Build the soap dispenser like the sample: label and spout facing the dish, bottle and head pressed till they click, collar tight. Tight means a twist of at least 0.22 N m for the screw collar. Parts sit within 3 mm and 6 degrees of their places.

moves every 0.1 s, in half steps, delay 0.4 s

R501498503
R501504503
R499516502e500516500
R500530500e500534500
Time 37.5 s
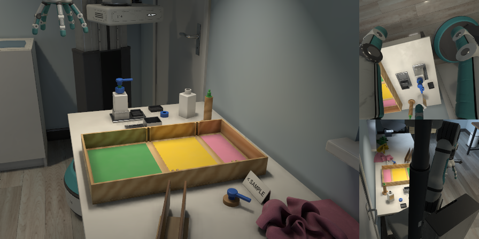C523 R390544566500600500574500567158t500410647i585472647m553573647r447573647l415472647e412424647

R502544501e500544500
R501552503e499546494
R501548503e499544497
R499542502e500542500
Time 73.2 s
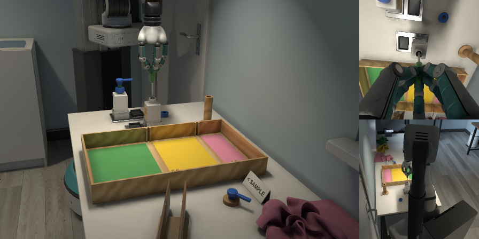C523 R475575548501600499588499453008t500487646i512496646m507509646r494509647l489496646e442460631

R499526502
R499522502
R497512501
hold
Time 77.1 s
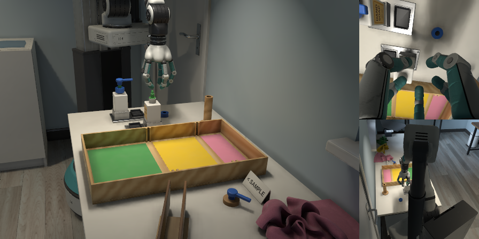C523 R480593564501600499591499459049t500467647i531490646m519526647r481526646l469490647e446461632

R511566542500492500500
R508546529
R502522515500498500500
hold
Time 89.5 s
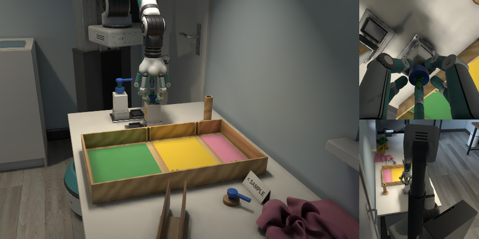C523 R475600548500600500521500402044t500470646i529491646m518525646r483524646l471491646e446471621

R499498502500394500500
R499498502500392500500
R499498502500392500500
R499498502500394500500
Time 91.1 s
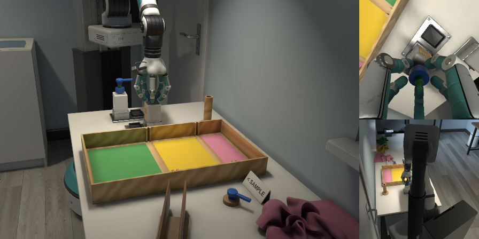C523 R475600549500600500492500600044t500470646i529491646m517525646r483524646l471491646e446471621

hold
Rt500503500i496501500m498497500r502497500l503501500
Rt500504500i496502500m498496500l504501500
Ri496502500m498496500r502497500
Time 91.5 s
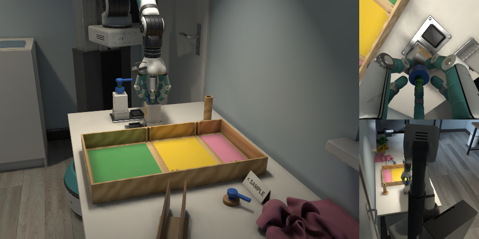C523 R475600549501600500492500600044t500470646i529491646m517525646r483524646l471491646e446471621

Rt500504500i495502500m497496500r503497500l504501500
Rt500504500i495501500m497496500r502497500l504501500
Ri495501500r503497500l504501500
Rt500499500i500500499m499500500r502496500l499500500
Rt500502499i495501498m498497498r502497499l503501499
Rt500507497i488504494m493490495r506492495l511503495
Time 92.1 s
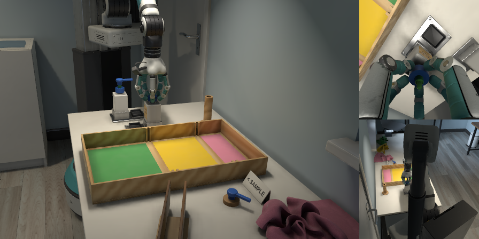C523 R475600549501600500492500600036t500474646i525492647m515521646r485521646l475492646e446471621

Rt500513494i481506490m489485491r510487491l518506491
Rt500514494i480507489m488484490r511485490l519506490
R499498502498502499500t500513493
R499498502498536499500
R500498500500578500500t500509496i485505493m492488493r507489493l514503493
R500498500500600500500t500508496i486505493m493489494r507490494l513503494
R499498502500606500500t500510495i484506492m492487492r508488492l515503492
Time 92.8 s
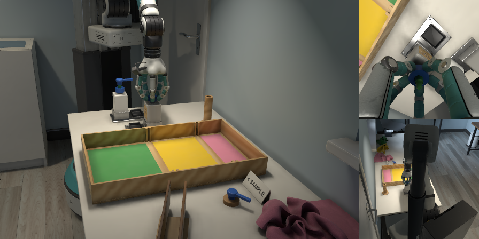C523 R475600549500600500492500600029t500477646i522493646m513518646r487518646l478493646e446471621

R499498502500608500500t500512494i481507490m490485491r510486491l518504491
R498498499500608500500t500513494i481507489m489484490r510485490l519505490
R498498499500608500500
R497498501500608500500
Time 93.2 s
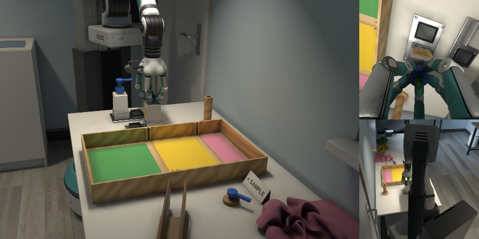C523 R475600549500600500538500592030t500477646i522493646m513518646r487518646l477493646e446471621

R497498501500606500500
R497498501500606500500
R497498501498608499500
R497498501498608499500
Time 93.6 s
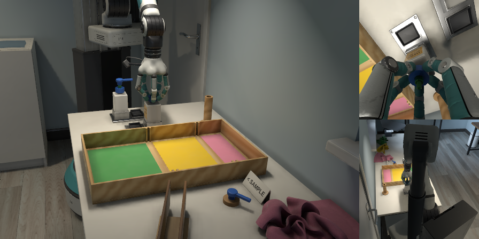C523 R475600548500600499593500537029t500477646i522493646m513518646r487518646l478493646e446471621

R497498501500606500500
R497498501500606500500
R497498501500608500500
R497498501500608500500
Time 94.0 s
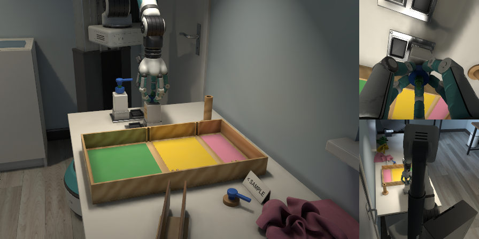C523 R475600548500600499592500460029t500477646i522493646m513518646r487518646l478493646e446471621

R497498501500608500500
R497498501498606499500
R497498501498606499500i481508490m490484490l519504490
R499498502500608500500
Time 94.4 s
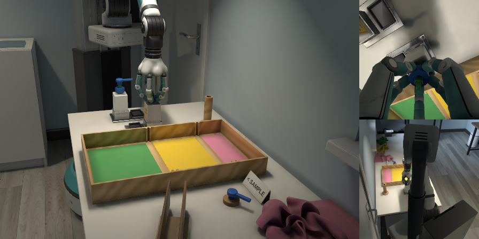C523 R475600548499600500535500406029t500477646i522493646m513518646r487518646l478493646e446471621

R499498502500608500500
R499498502498606499500
R499498502498606499500
R499498502500608500500
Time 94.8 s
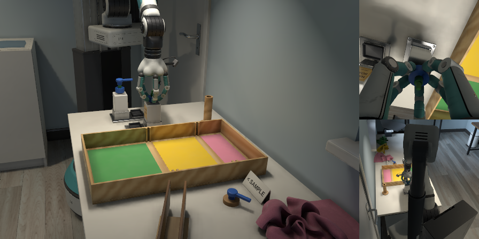C523 R475600548499600500467500405029t500477646i522493646m513518646r487518646l478493646e446471621

R499498502500608500500
R499498502500608500500
R499498502500606500500
R499498502500606500500
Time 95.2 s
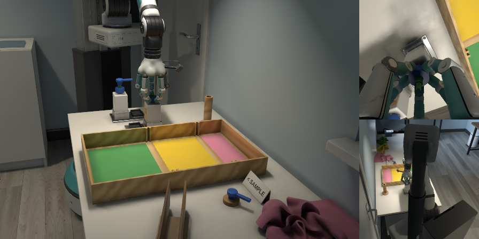C523 R475600548500600500406500466029t500477646i522493647m513518646r487518646l478493646e446471621

R499498502498594499500t500508496i487505494m494489494r506490495l513502494
R499498502498556499500t500502499i497501499m498497499r501497499l503501499
Rt500499500i501500500m500501500r500501500l499500500
hold
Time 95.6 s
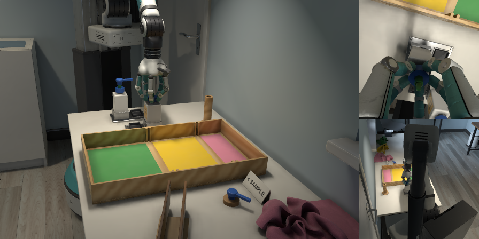C523 R475600549500600500410500544029t500477646i522493647m513518646r487518646l478493646e446471620

Rt500499500m500501500r500500499
Ri501500500m501500500r499500500l500499500
Rt500496500i503499500m502502500r498502500l497498500
Ri504499499m503503499r497503499l496498499
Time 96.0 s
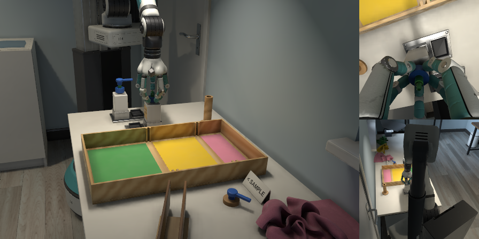C523 R475600549501600499438501578032t500476646i523492647m514519647r486519646l477493647e446471621

hold
Ri503499500m502503500r498502500l498500500
R499498502500488500500t500499500r499502501
R499498502500448500500l499500501
R499498502500410500500
R497498501500396500500
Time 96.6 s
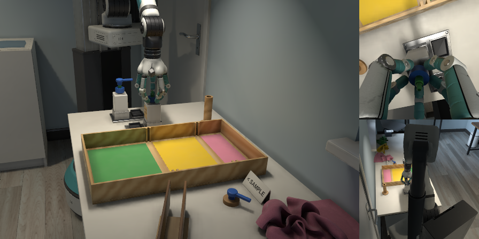C523 R475600549500600500437501578040t500471646i527491646m516522646r484522645l473491646e446471621

R498498499500394500500
R500498500500394500500
R499498502500394500500r499500500
R499498502500394500500
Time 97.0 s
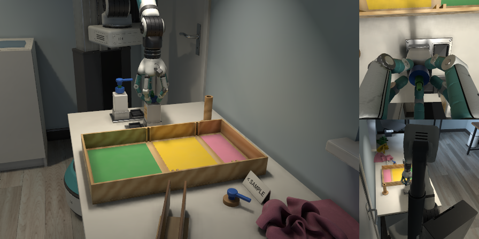C523 R475600549500600500414500551043t500470646i528491647m517524646r483524646l472491646e446471621

R499498502500394500500
R499498502500394500500
R499498502500394500500
R499498502500394500500
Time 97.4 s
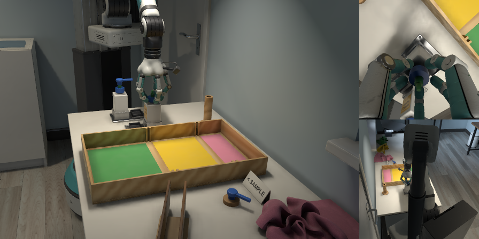C523 R475600548500600500403500475043t500470646i528491647m517524646r483524646l471491647e446471620

R499498502500394500500
R498498499500400500500
R498498499500438500500
R499498502500478500500
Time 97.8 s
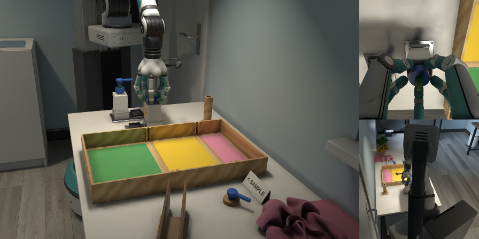C523 R475600549500600500449500414043t500470646i528491647m517524646r482524646l471491647e446471620

hold
R499498502
Rt500501500i498501500m499499500r501499500l502500500
Rt500504500i495502500m497496500r503497500l505501500
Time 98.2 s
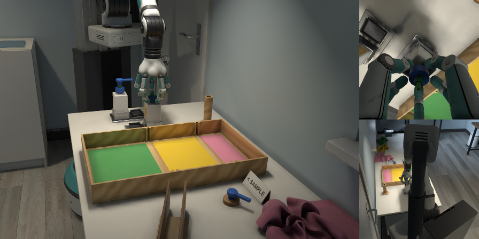C523 R475600548500600500510500401043t500470646i528491647m517524646r482524646l471491647e446471620

hold
Rt500504500i495502500m497496500r503497500l505502500
Rt500504500i495502500m497496500r503496500l505502500
Rt500504500i499500500m497496500l505502500
Rt500505500m500500499r503496500l501500500
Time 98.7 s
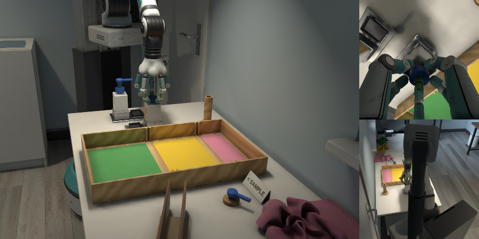C523 R475600548500600500514500401041t500471646i527491647m517523646r483523646l473491647e446471620

Rt500505498i491503496m495493496r504494497l508503496
Rt500514492i477508487m487482487r512483488l521507487
Rt500523485i466511477m480472478r519474478l532511477
R499498502498506499500t500525484i464512474m479470475r520472475l535511474
R499498502498544499500t500524485i465512475r520472476l534512476
R499498502500584500500i466512475m480471476l533512476
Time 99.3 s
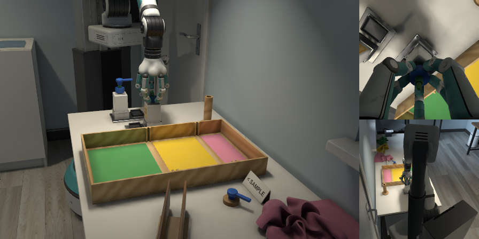C523 R475600548500600500514500401032t500476647i524492647m514520647r486519647l477492648e446471620

R499498502500602500500
R499498502500606500500r519472476
R499498502500608500500
R497498501500608500500
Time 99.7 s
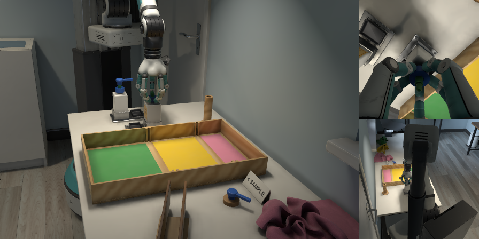C523 R475601549500600500501500400029t500478646i521492646m513518646r488518646l479493646e446471621

R497498501500608500500
R499498502500608500500
R499498502500606500500i466514475r518471476
R499498502500606500500
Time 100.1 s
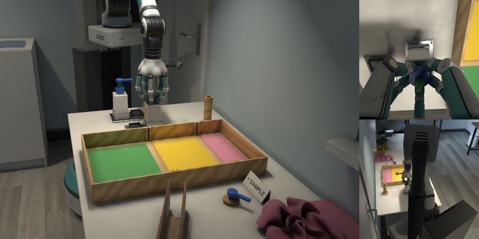C523 R475601549500600500430500428029t500478646i521492646m513518646r488519646l479493646e446471620

R497498501500600500500i467516475r516470477l533509477
R497496501500566500500i468519475m475474476r513468477l533504477
Ri469523475m471477476r509466477l533499478
Ri471524475m471480477r507465477l536495477
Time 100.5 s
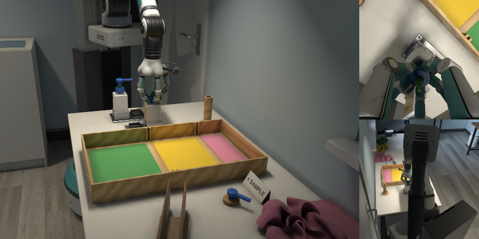C523 R475601549500600500400500499029t500478646i521491646m515517646r489519646l479495646e446472620

Ri472525475m470481477r506464477l536493477
R499496502500504500500i472526475m470481477l537492477
R499496502500516500500i473527475m469482477r505463476l537491476
R499496502500524500500
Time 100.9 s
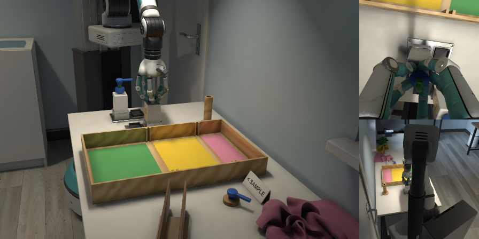C523 R475601548500600500411500545029t500478646i518487646m518513645r494522645l478501645e446472620

R499496502500520500500t501524485i473526475m468483477r504462476l538490476
hold
Rt501524484i473525475m468484477r503461475l539491475
hold
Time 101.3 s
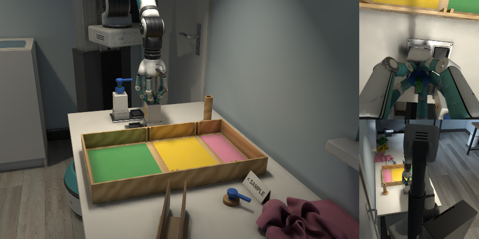C523 R475601548500600500414500550028t500478646i519490646m517513645r493522645l478498646e446472620

Rt501519489i475517481m476484483r505468481l533498480
Rt500507497i492505496m492495496r503490496l512500495
Rt500500501i499498500m501500500r501501500l500502500
Rt500499500i500498500l500502500
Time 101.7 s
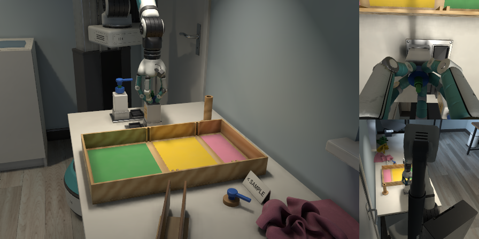C523 R475601548500600500416500554028t500478646i520494646m516514645r492521645l478494646e446472620

Ri500499500m500501500r499500500l500501500
Rt500500499r499500499l500500499
Rt500498499i502499499m500503499r497501499l498499499
Rt500495500i506498499m501507500r494502500l495497499
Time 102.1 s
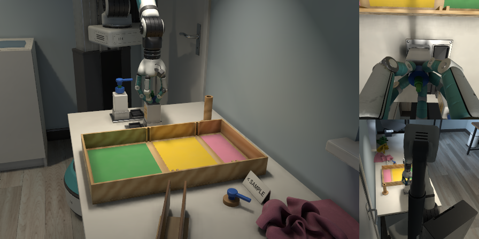C523 R475601548500600500416500555030t500477646i521493647m518514646r492522646l477494647e446472620

Rt500494500i507498499m501509500r493503501l495496500
Rt500496501i505499500m499508501r493500501l497497500
R499496502r495500501
R499476502t500499500l499499500
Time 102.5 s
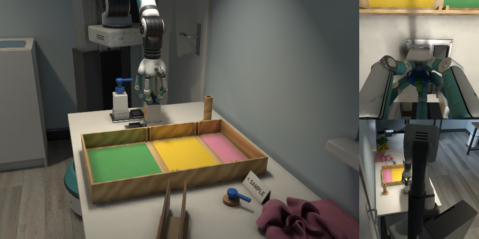C523 R475601548500600500417500556035t500475646i523492647m519516646r491524645l475495646e446471620

R499454502500496500500
R503434502500480500500r499500500
R513430501500458500500
R535444501500434500500
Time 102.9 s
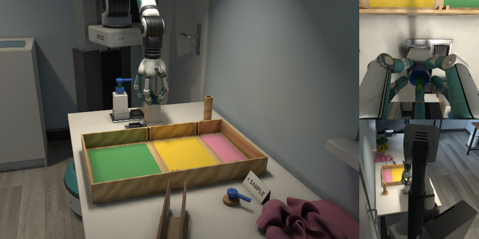C523 R475601548500600500417500556044t500470647i529490646m518524646r484525646l471491646e446471620

R552464500500420500500
R556480497499428502500
R547488496500444500500
R524494499500468500500
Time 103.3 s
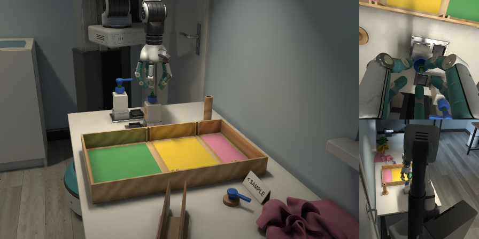C523 R477587549500600500407500537045t500469646i529490646m518525646r482525647l470491646e445466625

R506496501
hold
hold
hold
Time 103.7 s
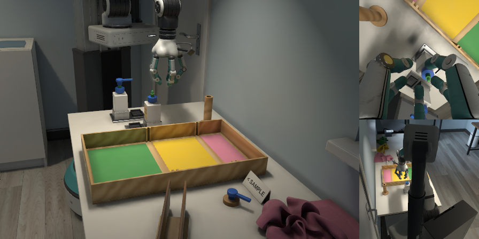C523 R489583548500600500401500489045t500469646i529490646m518525646r482525647l470491646e449467626

B499497501
B497492503
B494485506
B492479508
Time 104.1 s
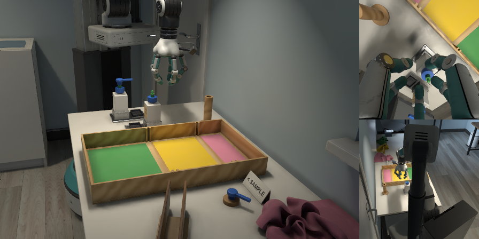C523 R489583548500600500401500487045t500469646i529490646m518525646r482525647l470491646e450467626

B490473510
B488468511
B486463513
B485458515
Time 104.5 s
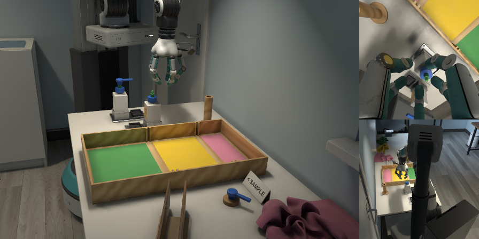C523 R486583547499600500401499486045t500469646i529490646m518525646r482525647l470491646e447467625

B484453517
B482449519
B480446520
B479444521
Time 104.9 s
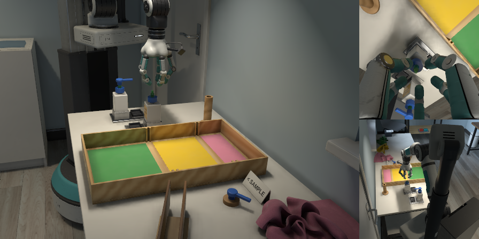C523 R477583544500600500401500483045t500469646i529490646m518525646r482525647l470491646e436467621

B479441522
B479439523
R498500499 B478438523
B477437523
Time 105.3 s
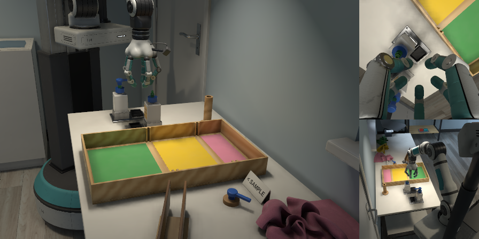C523 R464583539500600500403500477045t500469646i529490646m518525646r482525647l470491646e419467614

B477437523
B478438522
B479440522
B479442522
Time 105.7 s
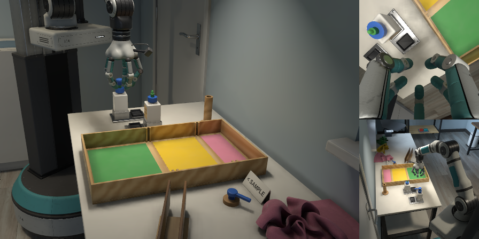C523 R449583532500600500404500471045t500469646i529490646m518525646r482525647l470491646e399467603

B480444521
B481446519
B482450518
B483454517
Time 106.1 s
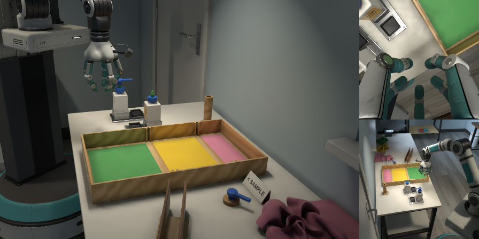C523 R433583523500600500407500464045t500469646i529490646m518525646r482525647l470491646e379467591

B485459515
B487464513
B489470512
B491475510
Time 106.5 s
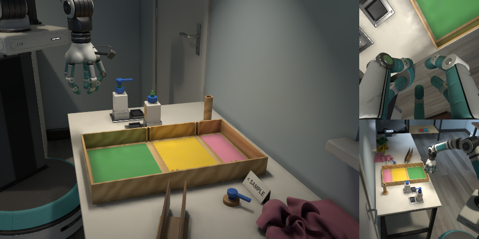C523 R421583515500600500409500459045t500469646i529490646m518525646r482525647l470491646e363467580

B492480507
B494486505
B497493503
B500497501
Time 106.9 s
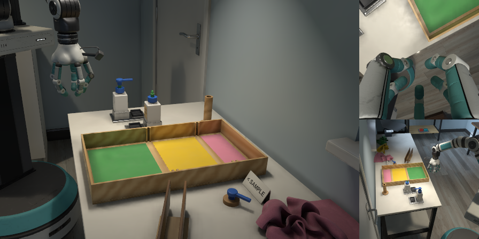C523 R413583510500600500411500455045t500469646i529490646m518525646r482525647l470491646e352467571

B503496501
B506491503
B509486506
B512480508
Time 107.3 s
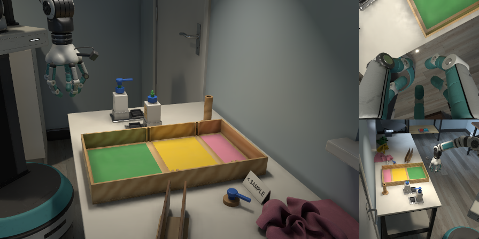C523 R410583508500600500411500454045t500469646i529490646m518525646r482525647l470491646e347467568

B516475509
B519471511
B522467513
B524463514
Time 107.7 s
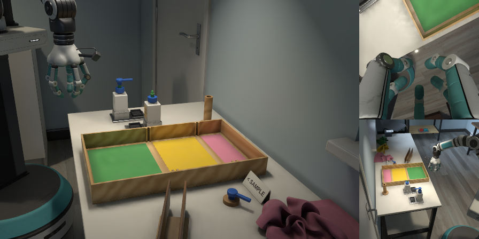C523 R413583505500600499412500453045t500469646i529490646m518525646r482525647l470491646e348467565

B527459515
B529455517
B531452519
B534449520
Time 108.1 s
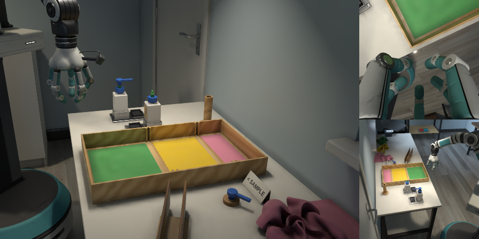C523 R418583493500600499413500450045t500469646i529490646m518525646r482525647l470491646e351467552

B536446521
B537443522
B538442522
B540440523
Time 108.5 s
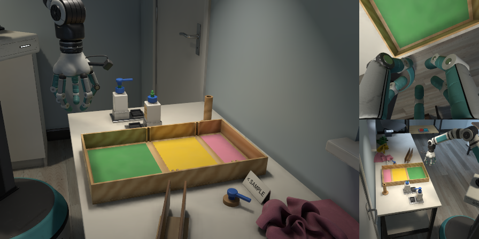C523 R427583477500600499416500446045t500469646i529490646m518525646r482525647l470491646e357467533

B541439524
B541438524
B541438524
B541438524
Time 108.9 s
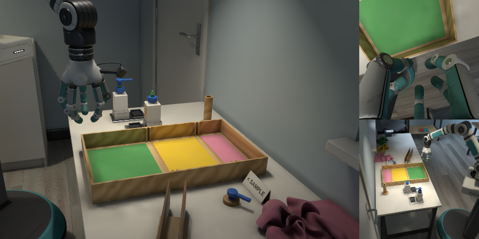C523 R439583457500600499420500440045t500469646i529490646m518525646r482525647l470491646e366467509

B541439524
B540440523
B539441523
B538442522
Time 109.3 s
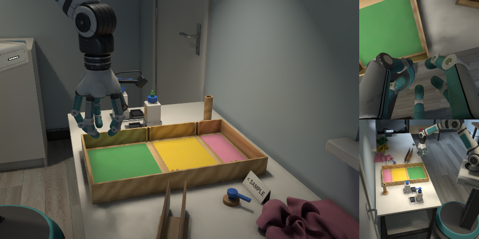C523 R454583436500600500425500434045t500469646i529490646m518525646r482525647l470491646e377467483

B537444521
B535447520
B533450520
B531453519
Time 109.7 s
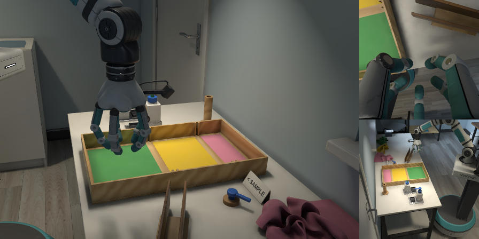C523 R470583418500600500429500429045t500469646i529490646m518525646r482525647l470491646e390467458

B528456517
B526460515
B523464514
B521468512
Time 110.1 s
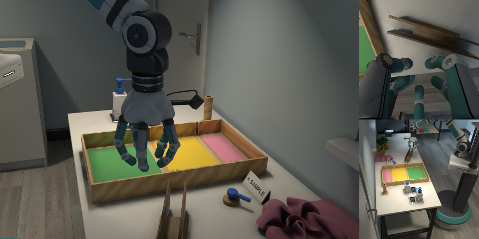C523 R485583402500600500434500425045t500469646i529490646m518525646r482525647l470491646e403467437

B518473510
B515477508
B511482507
B508487505
